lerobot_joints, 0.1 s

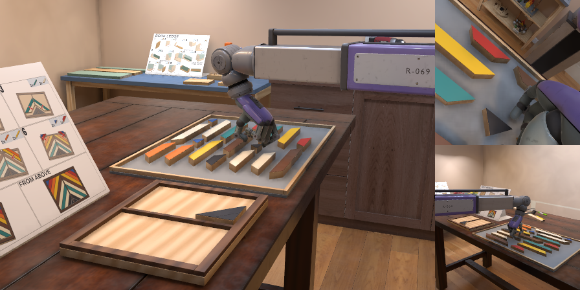R joints 18 88 201 -7 -112 163, 633 -217 27, 21 0 -98, -98 3 -21, 19, tips 16 22 105, 17 74 105, 6 36 87, -8 32 79, -18 32 70. Torso joints 680. Base. Camera 283 1054 392, 32 -91 -27, -94 -33 1
{"j1.pos": 17.5, "j2.pos": 88.1, "j3.pos": 201.4, "j4.pos": -6.9, "j5.pos": -112.1, "j6.pos": 162.6, "grip.pos": 20, "thumb_x.pos": 16.5, "thumb_y.pos": 21.6, "thumb_z.pos": 104.7, "index_x.pos": 16.7, "index_y.pos": 74.4, "index_z.pos": 105.4, "middle_x.pos": 5.9, "middle_y.pos": 36.5, "middle_z.pos": 87.0, "ring_x.pos": -8.4, "ring_y.pos": 31.6, "ring_z.pos": 78.6, "little_x.pos": -17.6, "little_y.pos": 31.9, "little_z.pos": 70.0, "t1.pos": 679.6, "forward.pos": 0.0, "left.pos": 0.0, "turn_left.pos": 0.0}

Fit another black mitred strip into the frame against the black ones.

{"j1.pos": 18.4, "j2.pos": 87.3, "j3.pos": 204.5, "j4.pos": -7.5, "j5.pos": -111.2, "j6.pos": 161.8, "grip.pos": 14, "thumb_x.pos": 17.5, "thumb_y.pos": 26.5, "thumb_z.pos": 104.3, "index_x.pos": 17.7, "index_y.pos": 69.6, "index_z.pos": 105.4, "middle_x.pos": 5.8, "middle_y.pos": 36.2, "middle_z.pos": 86.8, "ring_x.pos": -8.4, "ring_y.pos": 31.5, "ring_z.pos": 77.5, "little_x.pos": -17.7, "little_y.pos": 32.4, "little_z.pos": 70.2, "t1.pos": 679.6, "forward.pos": -0.1, "left.pos": 0.0, "turn_left.pos": 0.0}
